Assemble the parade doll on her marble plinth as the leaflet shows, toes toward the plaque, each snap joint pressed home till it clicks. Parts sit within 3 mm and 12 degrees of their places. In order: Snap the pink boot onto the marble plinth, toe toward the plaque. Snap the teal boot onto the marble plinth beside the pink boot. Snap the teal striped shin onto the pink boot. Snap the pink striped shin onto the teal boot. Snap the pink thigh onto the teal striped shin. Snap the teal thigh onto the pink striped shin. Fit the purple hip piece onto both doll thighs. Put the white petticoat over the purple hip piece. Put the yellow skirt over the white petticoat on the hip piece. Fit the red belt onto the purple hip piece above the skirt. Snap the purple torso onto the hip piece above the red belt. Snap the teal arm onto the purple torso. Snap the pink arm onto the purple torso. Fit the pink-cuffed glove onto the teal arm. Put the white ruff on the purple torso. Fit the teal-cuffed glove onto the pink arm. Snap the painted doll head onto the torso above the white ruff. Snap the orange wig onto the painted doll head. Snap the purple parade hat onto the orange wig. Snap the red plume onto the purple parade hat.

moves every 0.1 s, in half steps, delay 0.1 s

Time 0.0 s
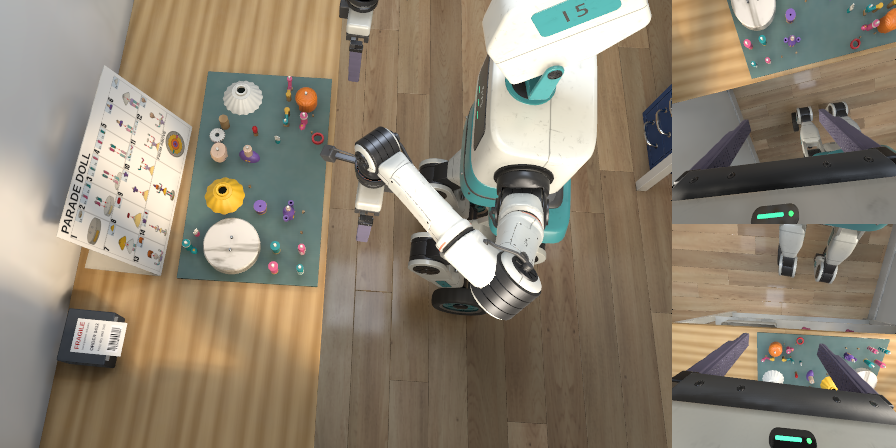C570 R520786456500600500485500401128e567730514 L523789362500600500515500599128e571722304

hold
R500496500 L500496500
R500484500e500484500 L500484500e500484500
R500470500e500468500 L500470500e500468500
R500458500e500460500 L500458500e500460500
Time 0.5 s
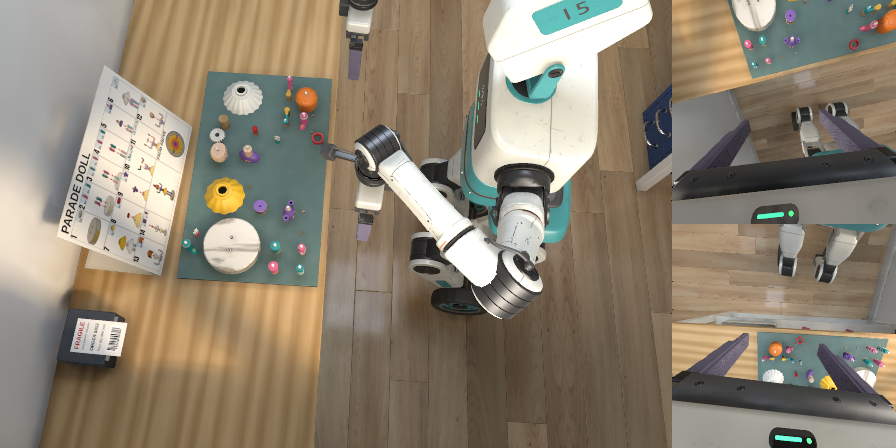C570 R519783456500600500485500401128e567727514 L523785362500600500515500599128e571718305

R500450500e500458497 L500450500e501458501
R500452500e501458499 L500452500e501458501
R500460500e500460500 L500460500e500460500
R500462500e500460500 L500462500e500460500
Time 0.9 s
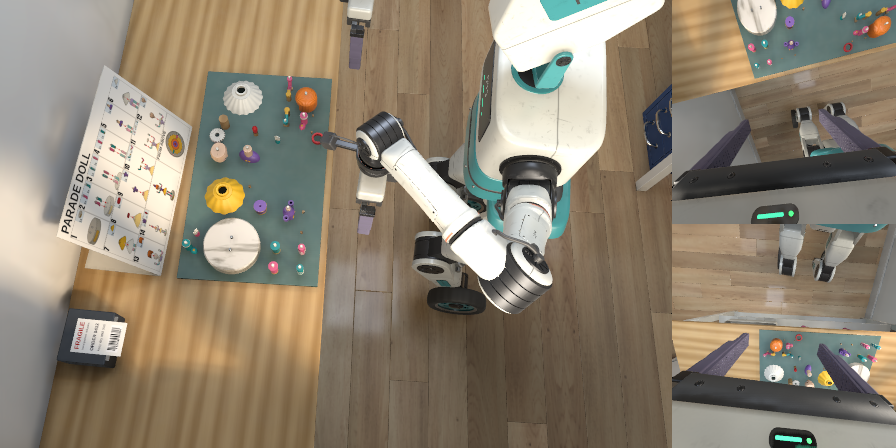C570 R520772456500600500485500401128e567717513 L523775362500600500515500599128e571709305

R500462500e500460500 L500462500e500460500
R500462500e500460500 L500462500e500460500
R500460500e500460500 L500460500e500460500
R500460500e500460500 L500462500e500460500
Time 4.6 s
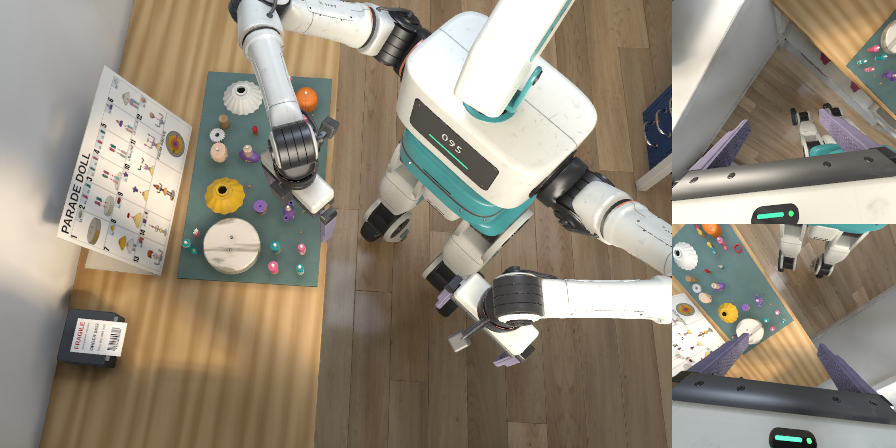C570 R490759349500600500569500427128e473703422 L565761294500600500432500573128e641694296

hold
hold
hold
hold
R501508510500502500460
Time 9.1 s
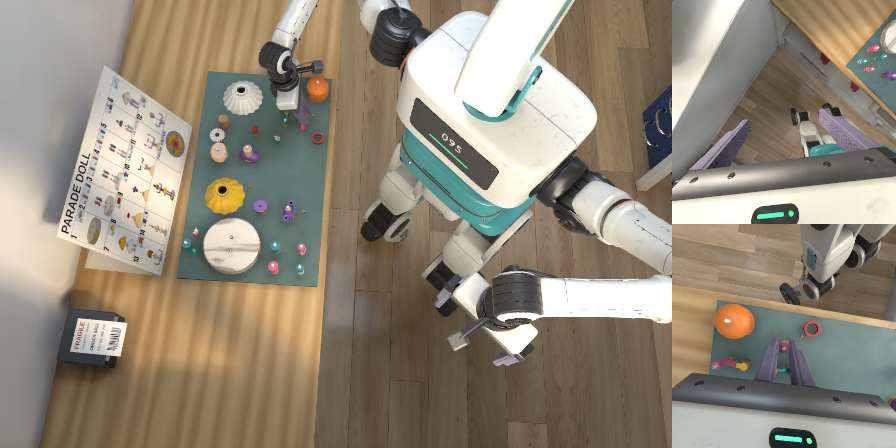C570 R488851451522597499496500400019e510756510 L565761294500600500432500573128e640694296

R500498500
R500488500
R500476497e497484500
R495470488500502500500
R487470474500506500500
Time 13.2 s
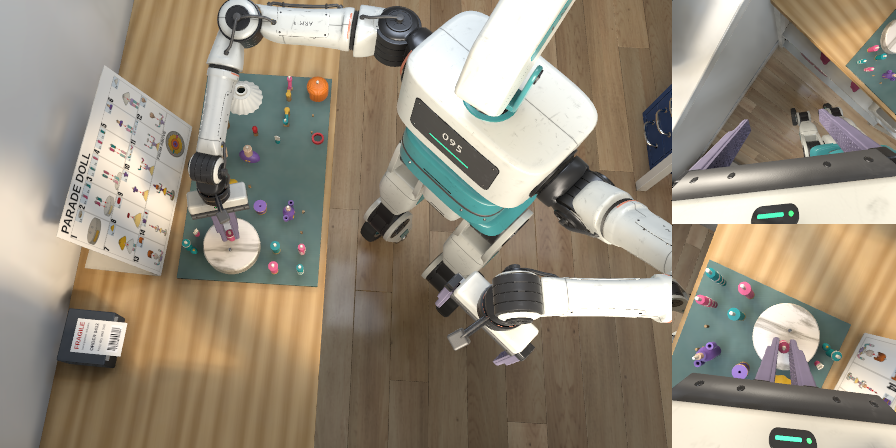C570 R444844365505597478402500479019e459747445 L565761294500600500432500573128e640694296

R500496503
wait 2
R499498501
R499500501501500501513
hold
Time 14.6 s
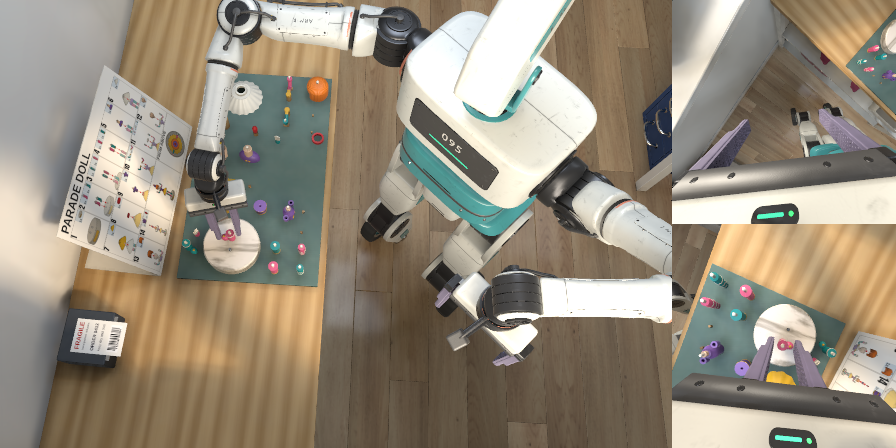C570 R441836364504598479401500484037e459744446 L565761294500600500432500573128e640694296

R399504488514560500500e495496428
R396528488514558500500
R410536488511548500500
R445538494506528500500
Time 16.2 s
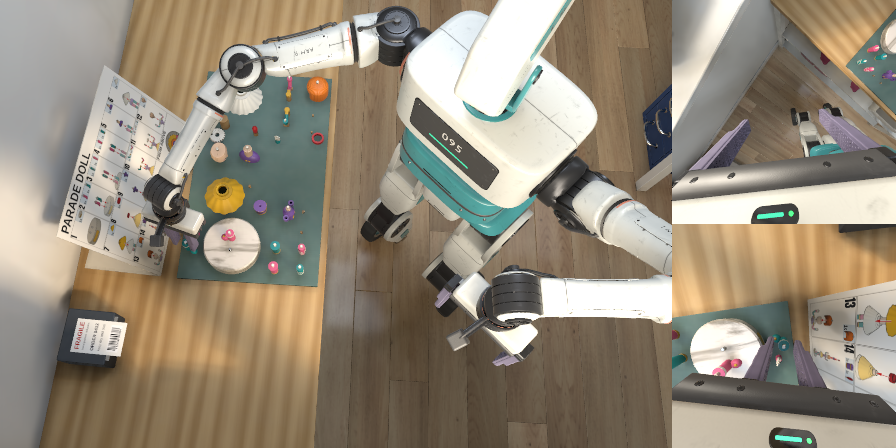C570 R415850361496599490406500534037e460754423 L565761294500600500432500573128e640694296

R501510499
hold
hold
hold
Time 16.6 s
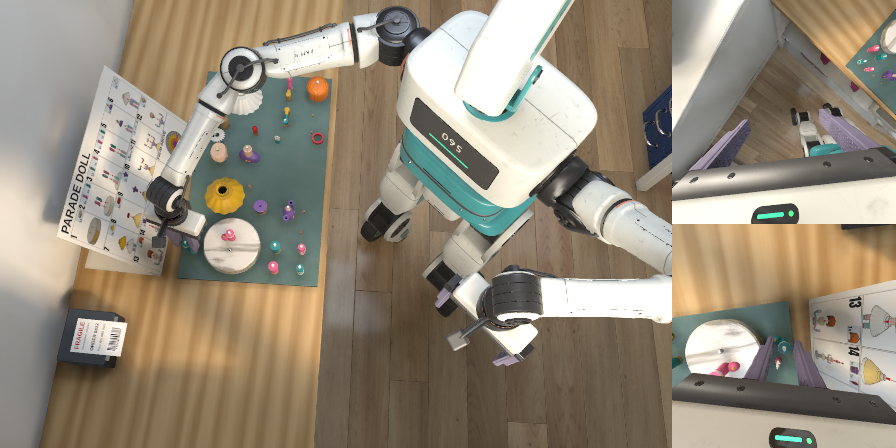C570 R415852361496599490406500534020e460755423 L565761294500600500432500573128e640694296

hold
R499498501
R499488501
R500476500500502500500
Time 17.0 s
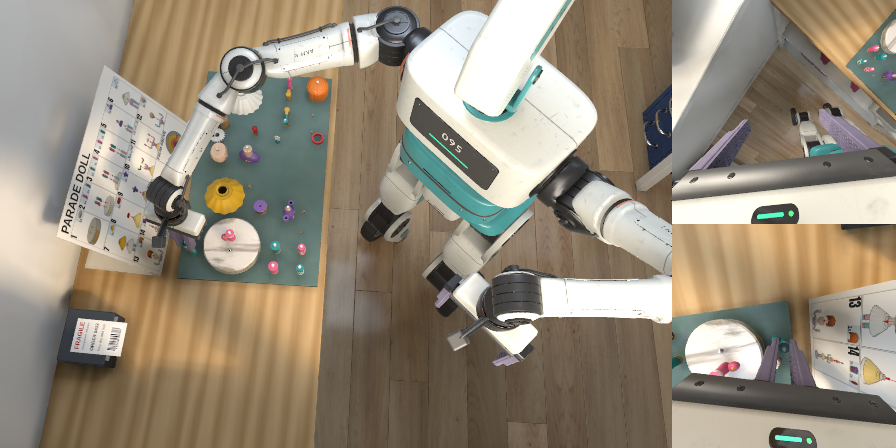C570 R415851361496599490406500534019e460754423 L565761294500600500432500573128e640694296

R504460499500512500500
R509452497501526499500
R519460494501550499500
R529476493500570500500
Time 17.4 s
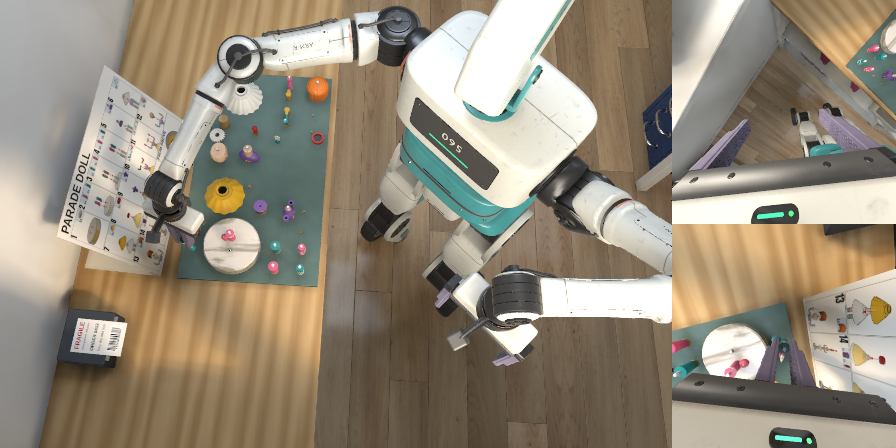C570 R418842360494599491416500554019e459748426 L565761294500600500432500573128e640694296

R529486493500578500500
R526490492499582499500e502478490
R521494494499582499500e502480482
R520496495500582500500e505480482
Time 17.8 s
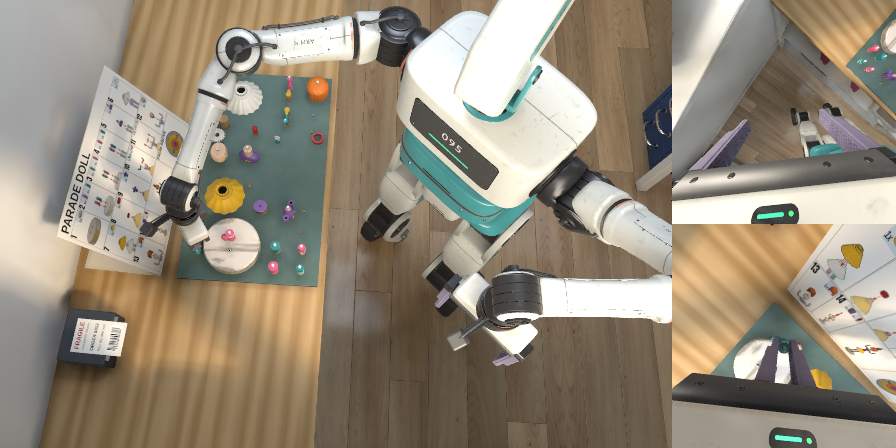C570 R423839359490599496462500593019e459743424 L565761294500600500432500573128e640694296

R521496497500582500500
R521498497501582499500
R520496495500582500500
R520498495500582500500
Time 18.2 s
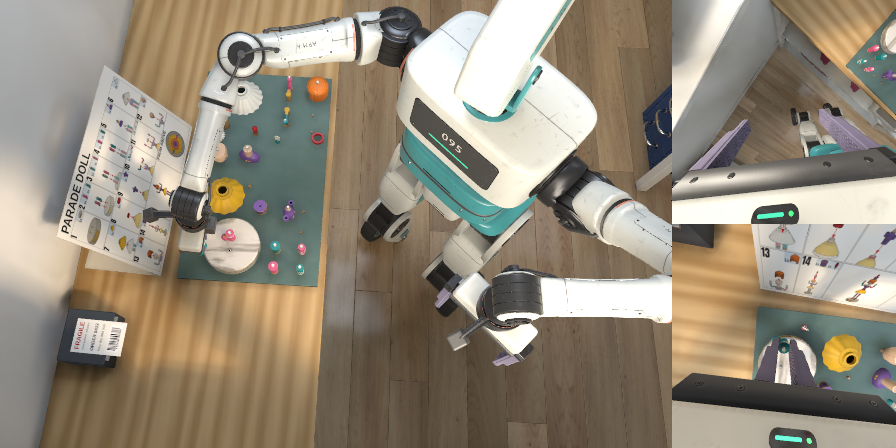C570 R428839358489599503524500597019e460740420 L565761294500600500432500573128e640694296

R521498497500582500500e503506486
R526498495500582500500e503508489
R527498494500582500500
R530496491499580499500
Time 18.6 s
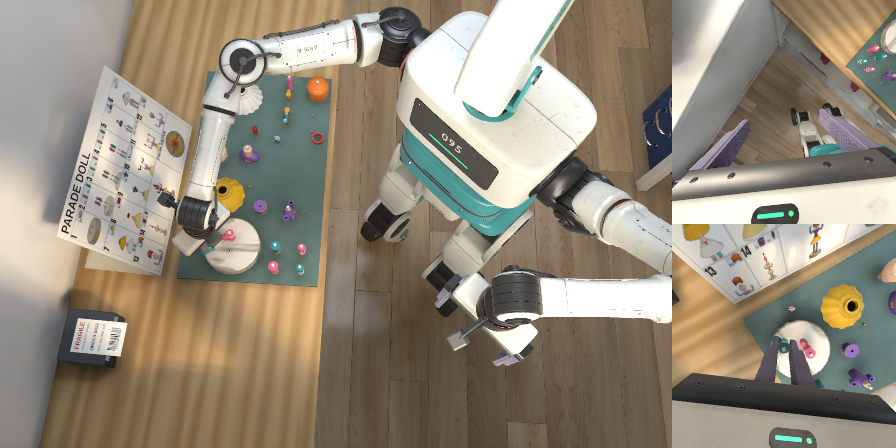C570 R433838357493599508577500564019e461741416 L565761294500600500432500573128e640694296

R533496491499570499500
R531498490500558500500
R524504494500542500500
R516506496500524500500
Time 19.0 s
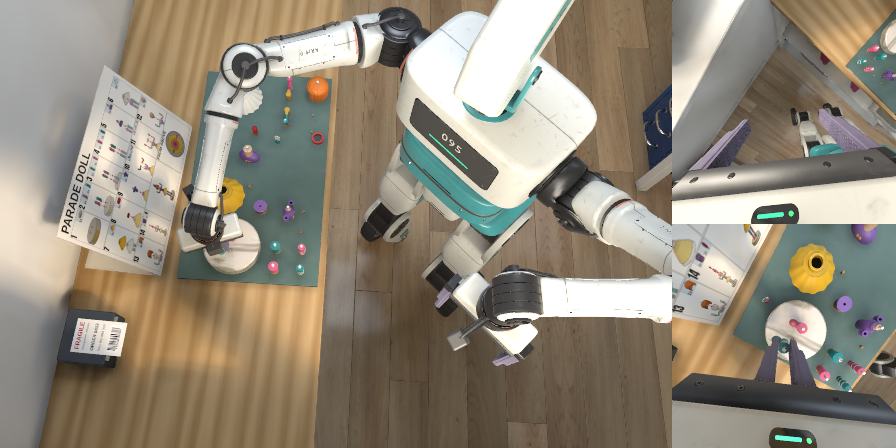C570 R440838355497599510597501525019e462740414 L565761294500600500432500573128e640694296

R507506499500510500500
hold
hold
R500500500500500500500
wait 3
R505504509
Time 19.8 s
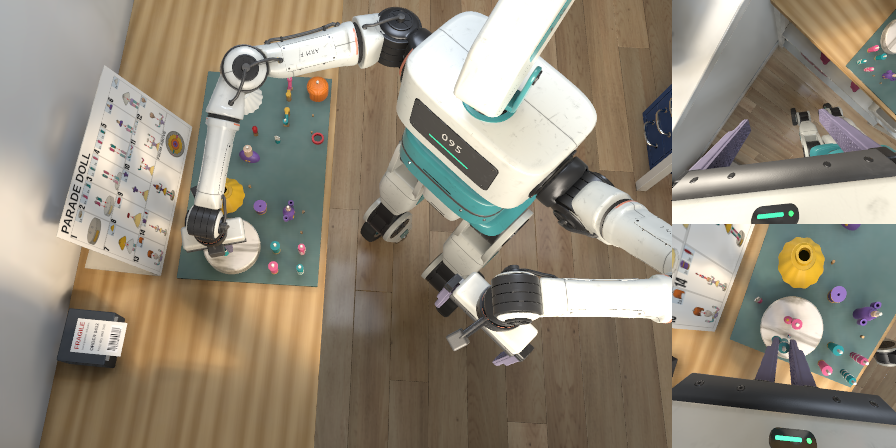C570 R441839355497599510598501520019e462740414 L565761294500600500432500573128e640694296

R511508515
R508514514
R505520512500498500500
R504522507
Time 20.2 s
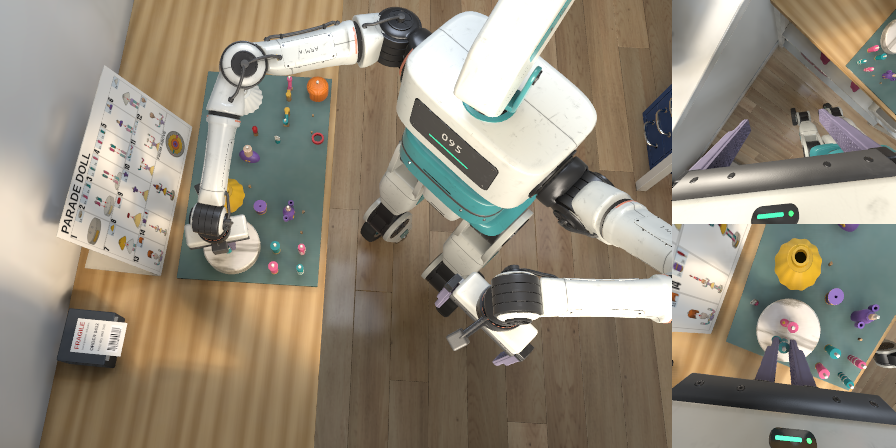C570 R442841358497599510598501520019e461741416 L565761294500600500432500573128e640694296

R501518501
R500516500
R500514500
R500512500
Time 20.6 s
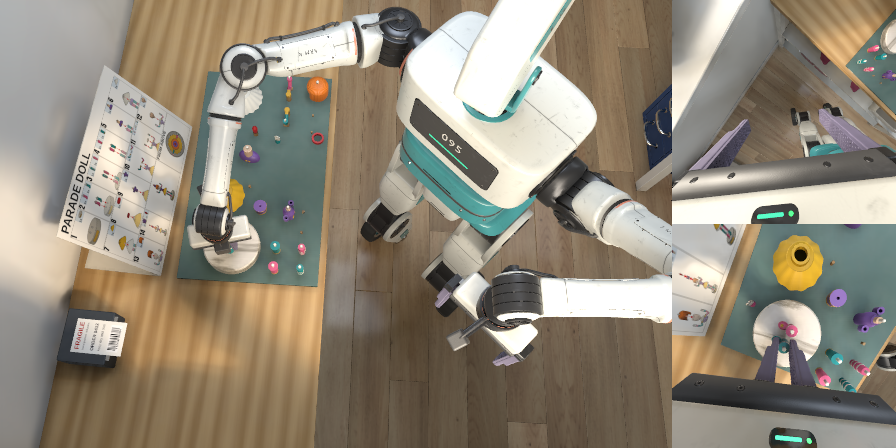C570 R443844358497599510598501521019e461742416 L565761294500600500432500573128e640694296

hold
hold
R500504500
R500498500
R500496500
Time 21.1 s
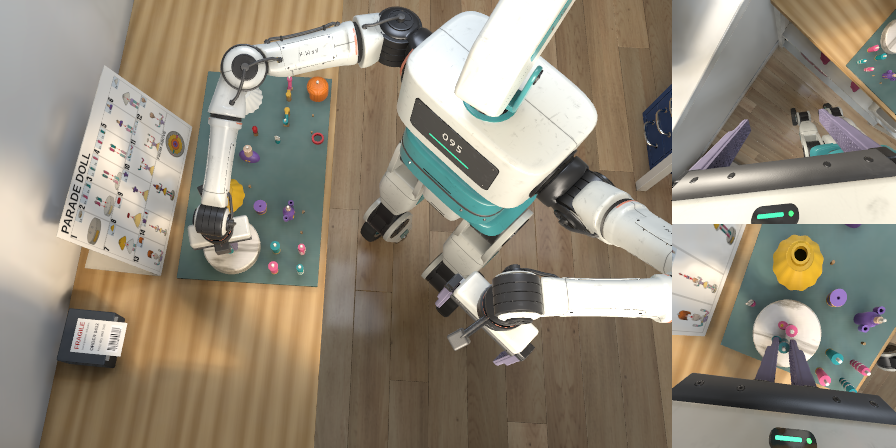C570 R443844358497599510598501521019e461742416 L565761294500600500432500573128e640694296

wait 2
R500498500
R500500500500500500513
R500502500
hold
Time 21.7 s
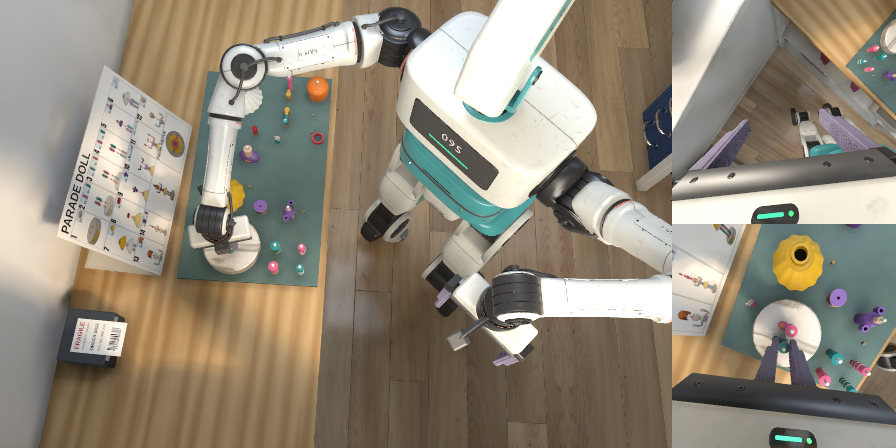C570 R443844358497599510598501521019e461742416 L565761294500600500432500573128e640694296

hold
hold
hold
R500498500500500500504
R500486500
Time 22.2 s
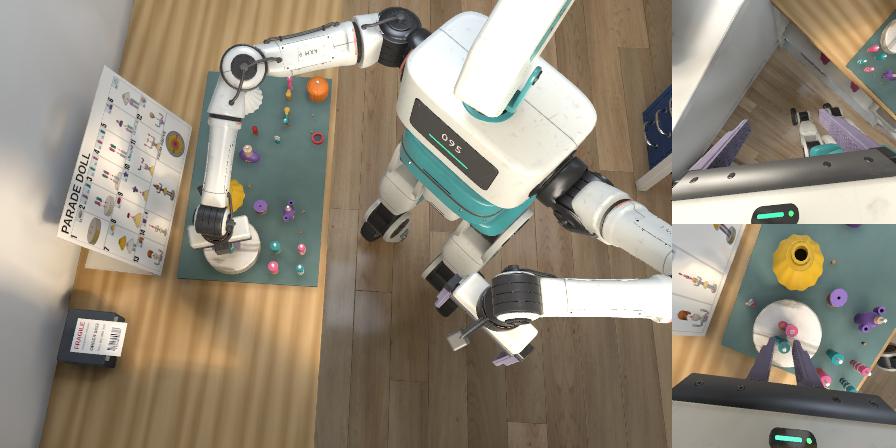C570 R443845358497599510598501521036e461742416 L565761294500600500432500573128e640694296

R503470500
R517456495499494499500
R536448489496482498500
R569466477490464495500
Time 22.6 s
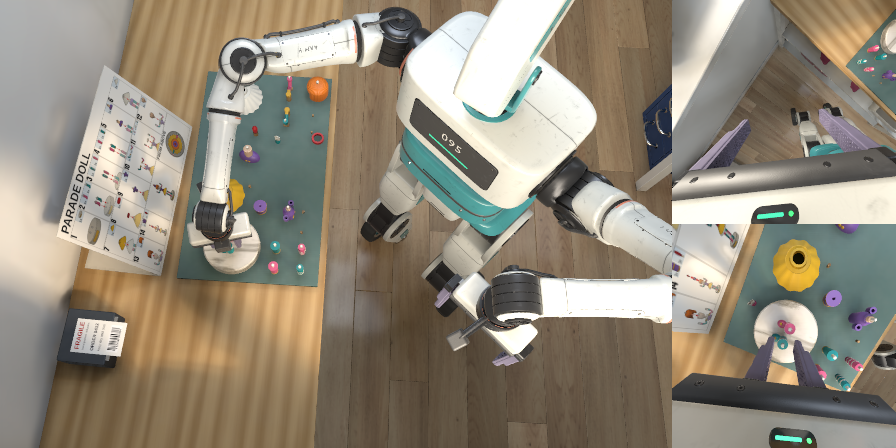C570 R445837357497600509597501525036e461737419 L565761294500600500432500573128e640694296

R600492467488446492500e500486508
R617512462485432490500e502494496
R620520462483426488500e500512492
R610524469489440488500e502520482
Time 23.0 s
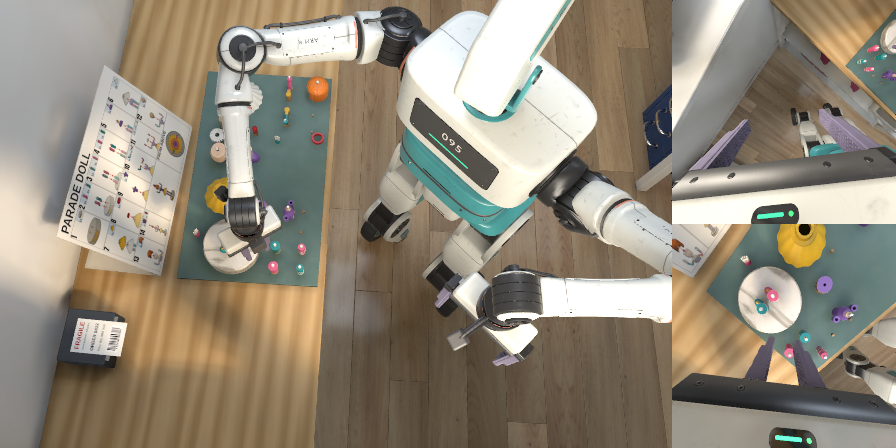C570 R468836350501600498577500564036e461736418 L565761294500600500432500573128e640694296

R593522474493460490500e505518473
R562518481495476494500e505512479
R533516491497488497500
R516508496
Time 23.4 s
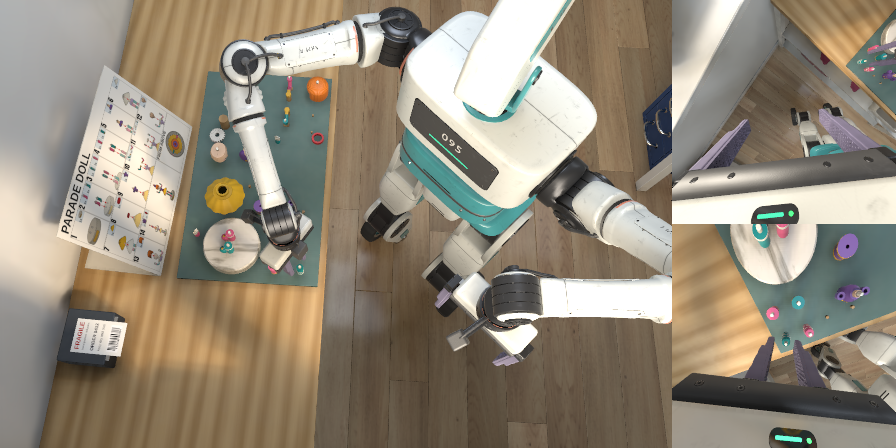C570 R485840345508600494556501583036e462739413 L565761294500600500432500573128e640694296

R504504499
hold
hold
hold
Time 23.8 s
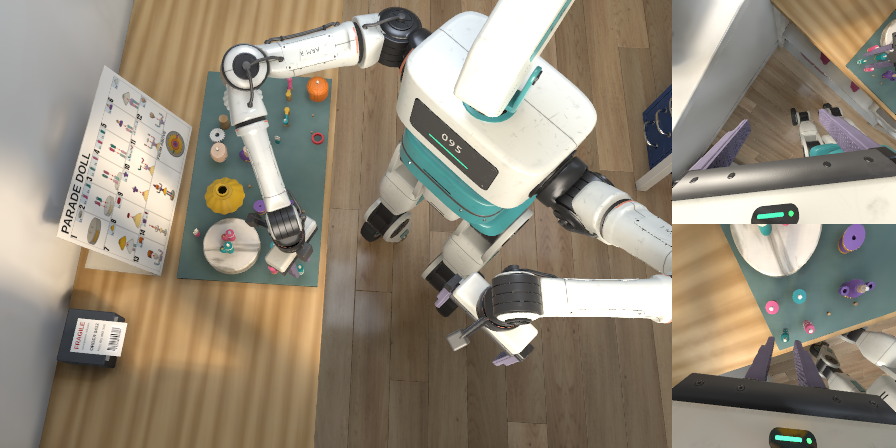C570 R486841345508599494555500583036e462739413 L565761294500600500432500573128e640694296

R500510503
R500520503500500497500
R500536503
R499544501500500500500
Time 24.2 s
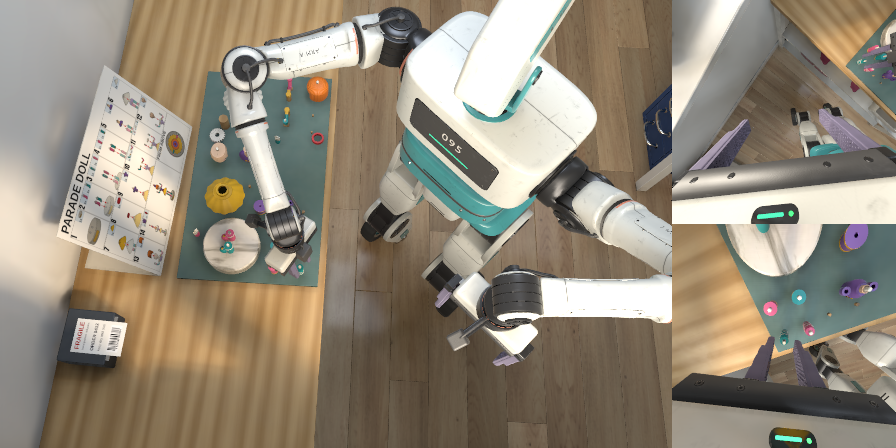C570 R486846345510599494555499583036e462742413 L565761294500600500432500573128e640694296

R500538500
R500526497499500501464
hold
R500502500500500500500
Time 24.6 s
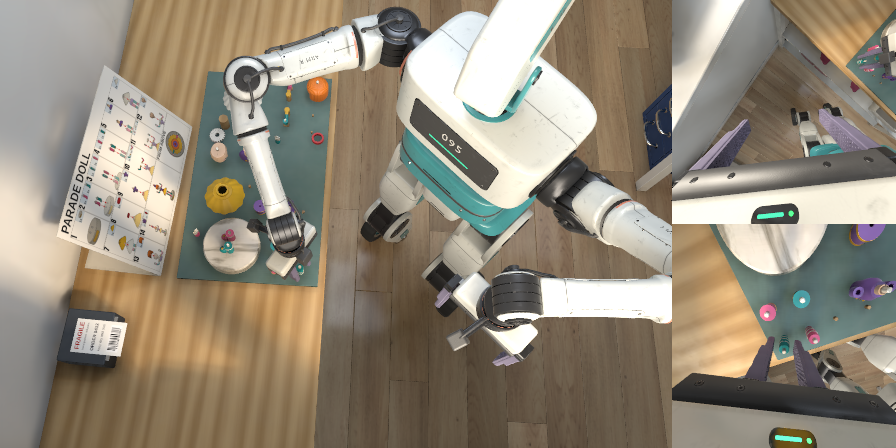C570 R486852345509599494555500583026e463746411 L565761294500600500432500573128e640694296

hold
hold
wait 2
R500490500
R499476501
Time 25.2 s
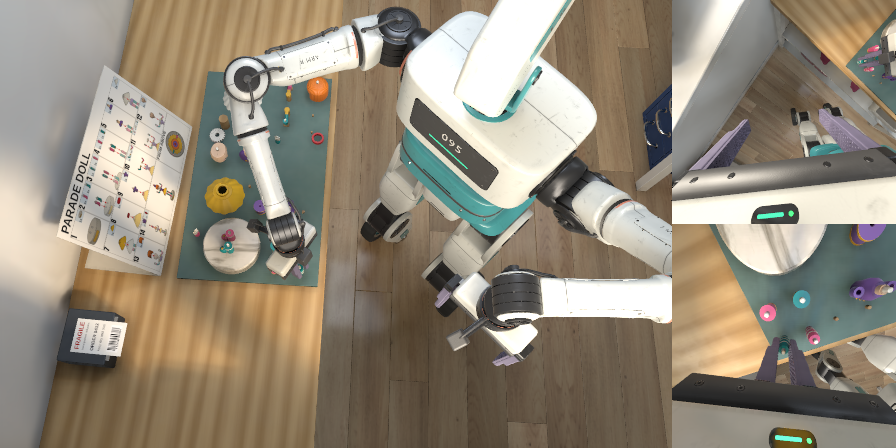C570 R486852345509599494555500583018e463745411 L565761294500600500432500573128e640694296

R496460501
R490450504
R467452517
R438458530
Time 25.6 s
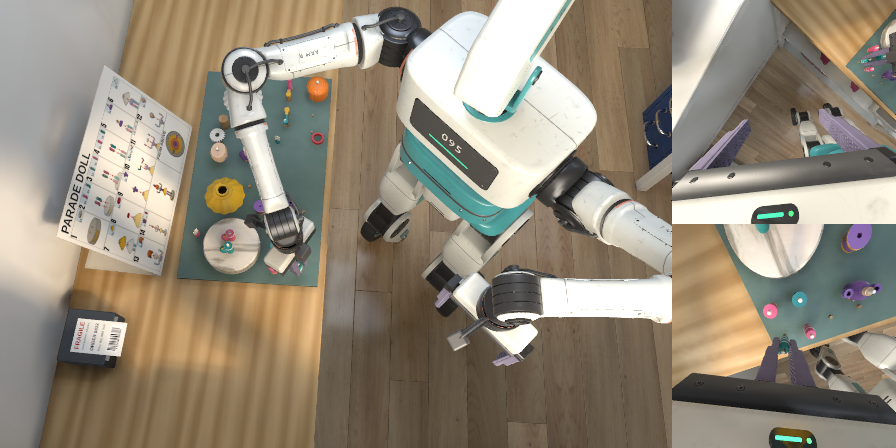C570 R484842346509599494555500583018e461740416 L565761294500600500432500573128e640694296

R417462540
R405466545
R401468546e494488555
R404472546e497488547
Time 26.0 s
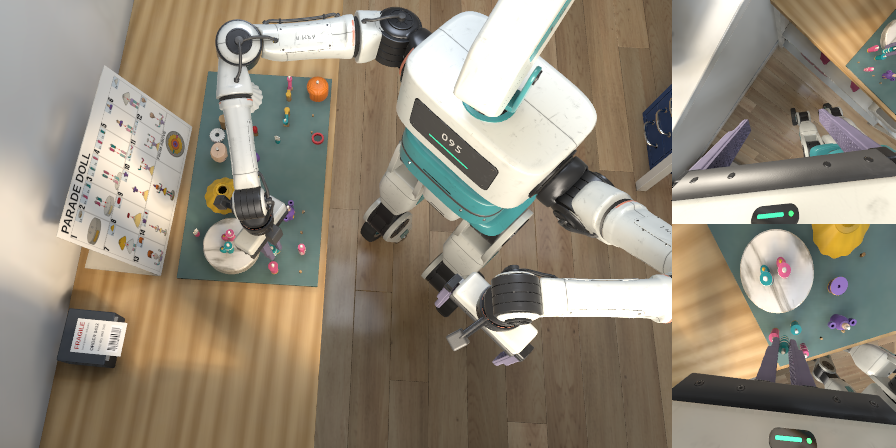C570 R465834355510599494555500583018e459738430 L565761294500600500432500573128e640694296

R415478541
R429484533
R453492522
R474500513
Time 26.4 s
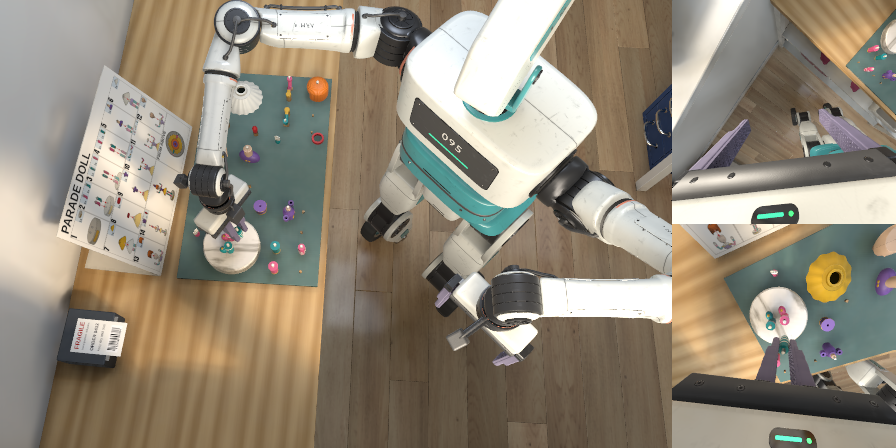C570 R448829363510599494555500583018e459737436 L565761294500600500432500573128e640694296

R488502505
R496502501
hold
hold
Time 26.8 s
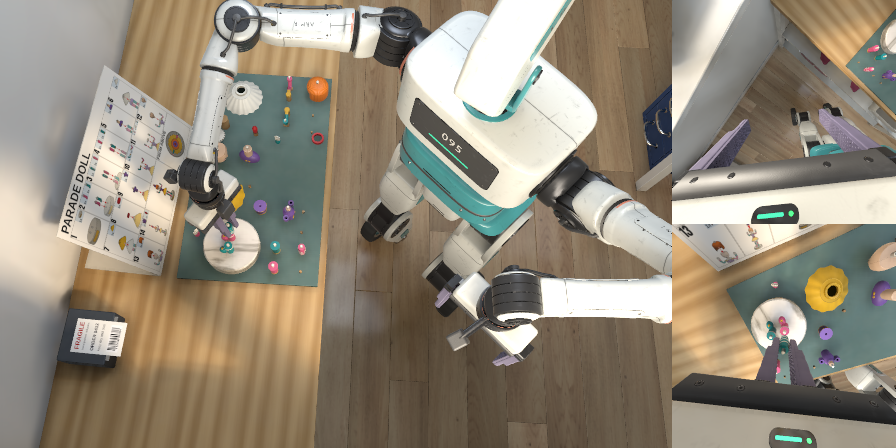C570 R445830365509599494555500583018e459738437 L565761294500600500432500573128e640694296

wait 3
R494510503499500501500
R488520505496500504500
R491524505
R497522503
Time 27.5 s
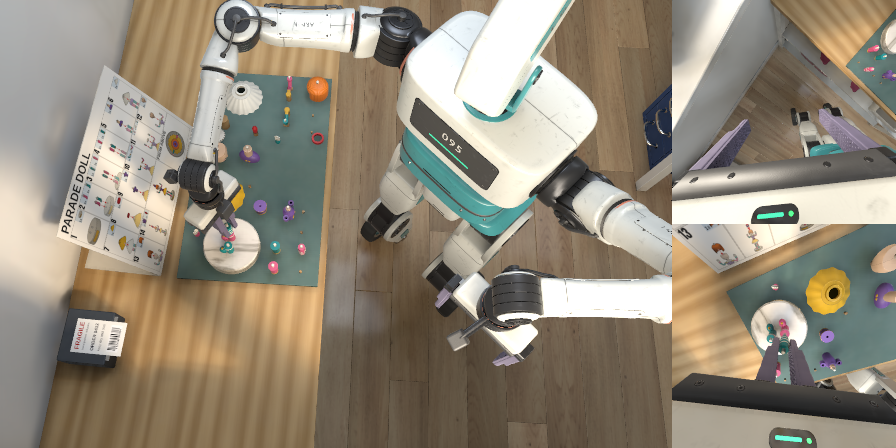C570 R444833365508599492555502583018e458739438 L565761294500600500432500573128e640694296

R500520500
R501518499
R500514500
hold
